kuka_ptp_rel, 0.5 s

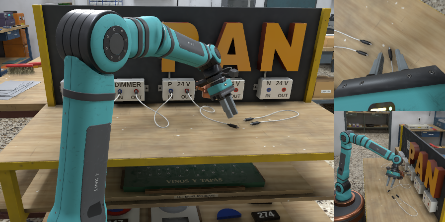R joints 56 7 100 -33 77 -78, 329 -605 56, -45 -27 -85, -51 86 0, 32. Camera -458 -14 440, 86 -36 -37, -38 -92 1

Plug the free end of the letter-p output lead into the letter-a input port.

PTP_REL {A1 0.17, A2 1.25, A3 1.93, A4 -0.19, A5 -1.75, A6 3.21}
